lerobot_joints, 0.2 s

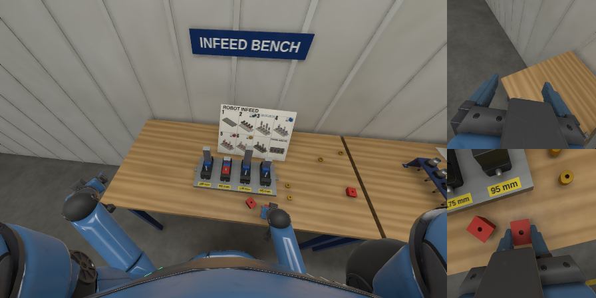R joints -4 -29 121 -8 -68 19, 342 -228 32, 40 -11 -91, -25 -97 1, 38. L joints 43 -10 138 0 -75 4, 393 507 265, 58 55 -60, 71 -70 5, 94. Torso joints 783. Base. Camera 105 -2 851, 61 -2 -80, -3 -100 0
{"right_j1.pos": -3.9, "right_j2.pos": -29.5, "right_j3.pos": 121.2, "right_j4.pos": -8.3, "right_j5.pos": -68.4, "right_j6.pos": 19.5, "right_grip.pos": 40, "left_j1.pos": 43.0, "left_j2.pos": -9.7, "left_j3.pos": 137.6, "left_j4.pos": -0.1, "left_j5.pos": -74.6, "left_j6.pos": 3.8, "left_grip.pos": 100, "t1.pos": 782.5, "forward.pos": 0.0, "left.pos": 0.0, "turn_left.pos": 0.0}

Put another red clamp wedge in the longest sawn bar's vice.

{"right_j1.pos": -4.3, "right_j2.pos": -29.4, "right_j3.pos": 126.2, "right_j4.pos": -8.3, "right_j5.pos": -73.3, "right_j6.pos": 19.1, "right_grip.pos": 0, "left_j1.pos": 43.1, "left_j2.pos": -9.7, "left_j3.pos": 137.6, "left_j4.pos": 0.0, "left_j5.pos": -74.6, "left_j6.pos": 3.7, "left_grip.pos": 100, "t1.pos": 782.7, "forward.pos": 0.0, "left.pos": 0.1, "turn_left.pos": 0.0}
